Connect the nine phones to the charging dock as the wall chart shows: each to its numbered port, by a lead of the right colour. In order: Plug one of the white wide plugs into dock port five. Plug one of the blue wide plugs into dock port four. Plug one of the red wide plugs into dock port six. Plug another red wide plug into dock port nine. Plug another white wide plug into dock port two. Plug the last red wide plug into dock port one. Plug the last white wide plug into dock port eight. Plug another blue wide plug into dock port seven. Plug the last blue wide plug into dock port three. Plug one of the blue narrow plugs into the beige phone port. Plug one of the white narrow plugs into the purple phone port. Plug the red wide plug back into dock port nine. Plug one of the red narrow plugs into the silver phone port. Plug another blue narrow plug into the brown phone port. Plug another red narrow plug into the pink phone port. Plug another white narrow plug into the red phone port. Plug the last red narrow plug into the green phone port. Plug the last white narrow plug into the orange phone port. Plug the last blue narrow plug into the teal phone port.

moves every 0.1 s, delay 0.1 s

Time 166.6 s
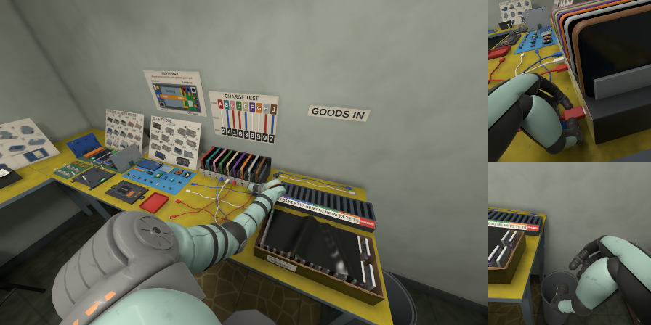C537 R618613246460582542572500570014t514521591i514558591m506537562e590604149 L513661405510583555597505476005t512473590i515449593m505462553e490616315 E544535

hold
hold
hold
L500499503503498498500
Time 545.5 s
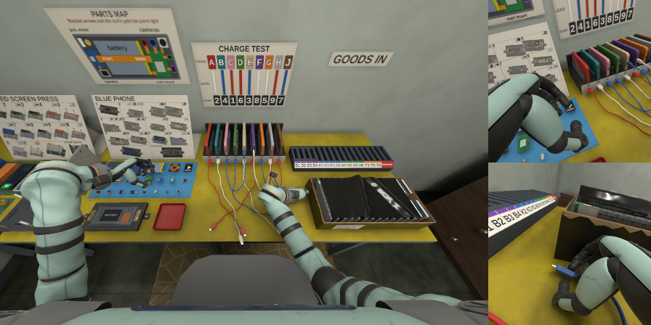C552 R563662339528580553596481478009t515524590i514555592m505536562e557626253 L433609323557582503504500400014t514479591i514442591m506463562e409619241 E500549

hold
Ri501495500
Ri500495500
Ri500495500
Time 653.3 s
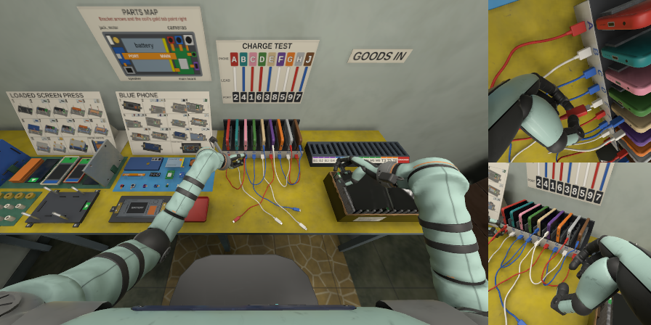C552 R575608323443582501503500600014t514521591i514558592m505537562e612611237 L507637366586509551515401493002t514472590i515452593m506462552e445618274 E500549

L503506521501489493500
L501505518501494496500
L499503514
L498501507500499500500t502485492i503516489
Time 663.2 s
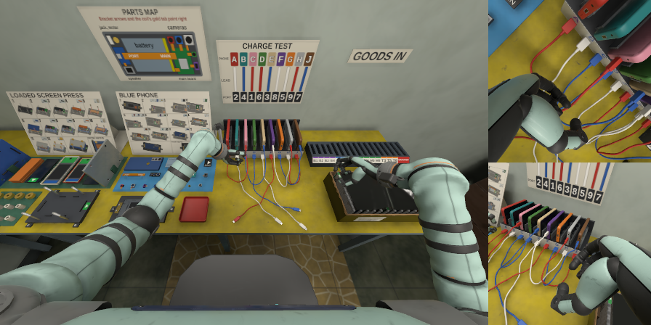C552 R575608323443582501503500600014t514521591i514558592m505537562e613611237 L506631357594534508534407486011t515477590i514444592m506463563e436609287 E500549

L507495484507516508500
L508496484507516508500
L508497484507516507500
L507497484507516507500
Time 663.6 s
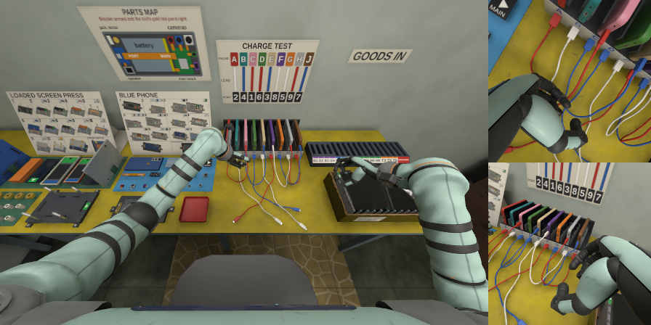C552 R575608323443582501503500600014t514521591i514558592m505537562e613611237 L509630351590544492540413470011t515477590i514444592m506463563e436608288 E500549

L507497484508516506500
L508497484508516505500
L508497484509516505500
L508497484509516505500
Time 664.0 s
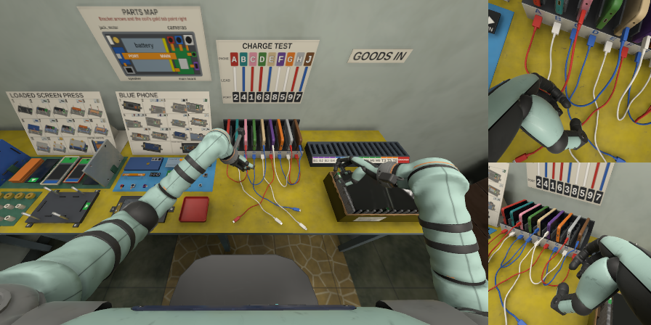C552 R575608323443582501503500600014t514521591i514558592m505537562e613611237 L513630344581554477538422450011t515477590i514444592m506463563e436607289 E500549

L508498483509516505500
L508499483510516504500
L507500483510516503500
L507501484510516502500
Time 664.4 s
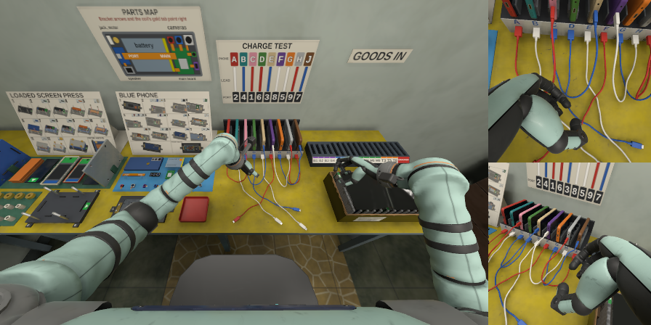C552 R575608323443582501503500600014t514521591i514558592m505537562e612611237 L516630336570563468528433431011t515477590i514444592m506463563e436607289 E500549

L508501484510515501500
L508503483510515501500
L507504484510516501500
L507505484510516500500
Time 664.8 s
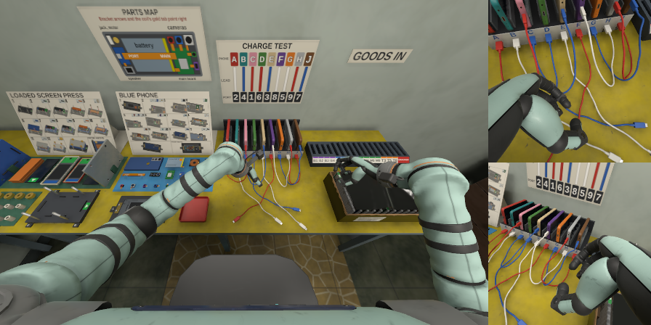C552 R575608323443582501503500600014t514521591i514558592m505537562e612611237 L520632329559571462509447415011t515477590i514444592m506463563e435610286 E500549

L507507485510516499500
L506509486510516499500
L505510486510516498500
L504511488510516497500
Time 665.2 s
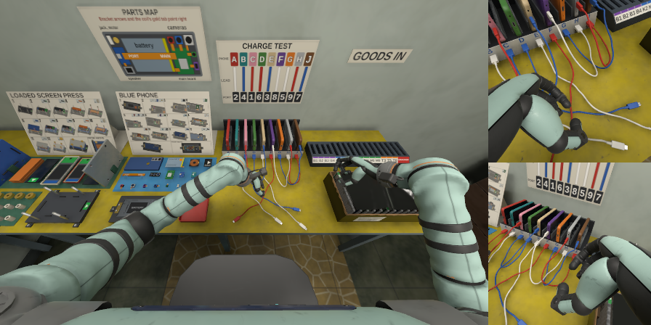C552 R575608323443582501503500600014t514521591i514558592m505537562e612611237 L523637323550577460487461409011t515477590i514444592m506463563e434612283 E500549

L504512489510515497500
L504513490510515496500
L505514490510516495500
L505513490510516495500
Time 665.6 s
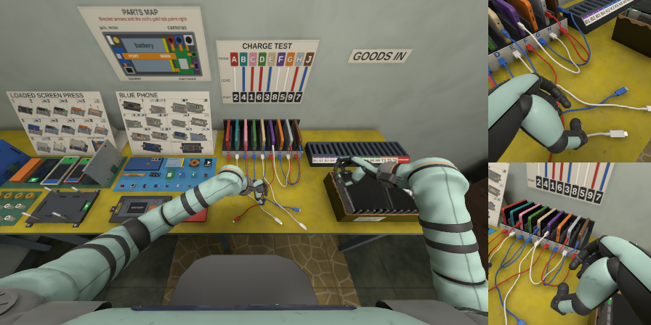C552 R575608323443582501503500600014t514521591i514558592m505537562e613611237 L525643318545580461463477410011t515477590i514444592m506463563e432614279 E500549

L504513490509516495500
L504514491509515494500
L505514491508515494500
L506514491507514494500
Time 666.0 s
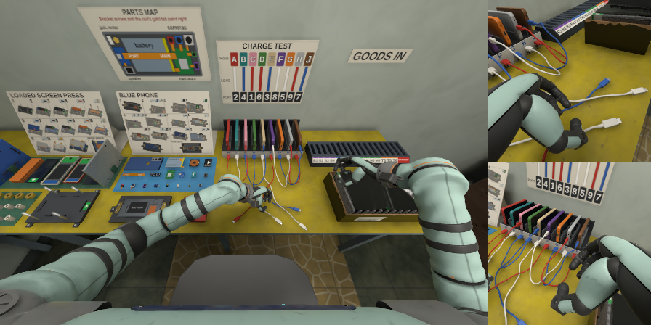C552 R575608323443582501503500600014t514521591i514558592m505537562e613611237 L527649315543582462444491418011t515477590i514444592m506463563e430615277 E500549

L506513492506511495500
L503507495504506497500
hold
hold
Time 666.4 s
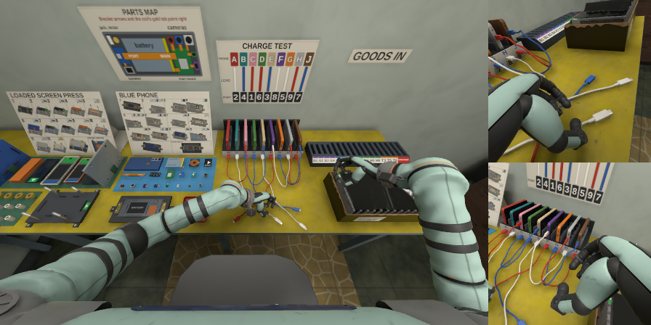C552 R575608323443582501503500600014t514521591i514558592m505537562e612611237 L529654313543582462433500426011t515477590i514444592m506463563e430615277 E500549

hold
L507504493
L514510487499499500500
L515514485
L513515486500498500500
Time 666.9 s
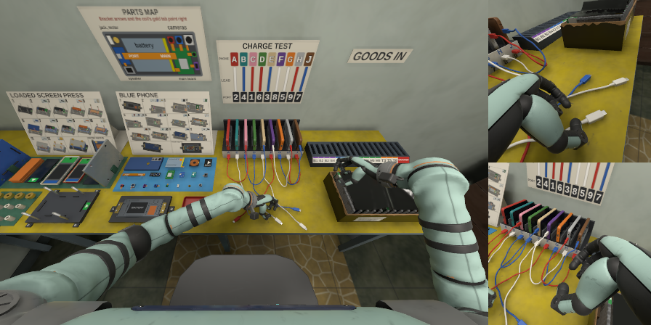C552 R575608323443582501503500600014t514521591i514558592m505537562e613611237 L533656310543582461433500425011t515477590i514444592m506463563e433617275 E500549

L508513491
L503510496
L500504498
hold
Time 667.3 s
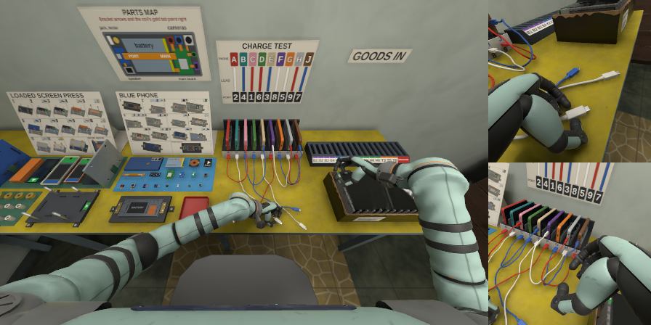C552 R575608323443582501503500600014t514521591i514558592m505537562e612611237 L537663307544582462435500424011t515477590i514444591m506463563e437619272 E500549

hold
Lt500498500i500502500
Lt500495500i501505500
hold
L499500499
Li500504500
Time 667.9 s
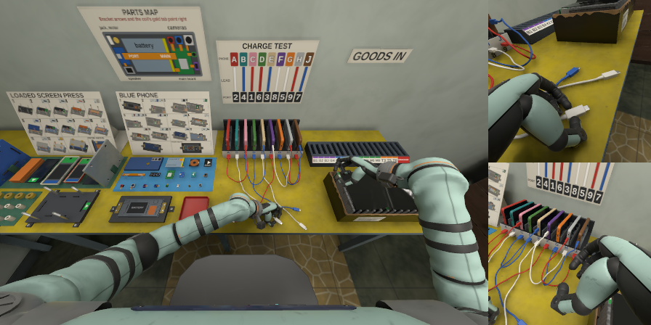C552 R575608323443582501503500600014t514521591i514558592m505537562e612611237 L537663306544582462435500424006t515474590i515447591m506463563e437619272 E500549

L499500499i500504500
Lt499499500i500504500
Lt500497498i501505498m500500499
Lt501490494i502510494m500500497
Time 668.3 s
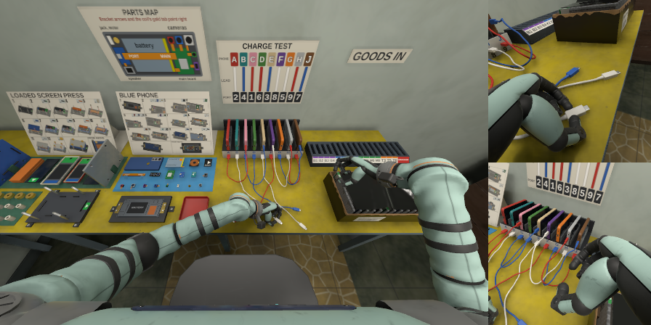C552 R575608323443582501503500600014t514521591i514558592m505537562e612611237 L537663307544582462435500424004t515473590i515450591m506463563e437619272 E500549

Lt501484491i503514490
Lm500500497
L498496499t501483491i503516490m500500497
L498492499
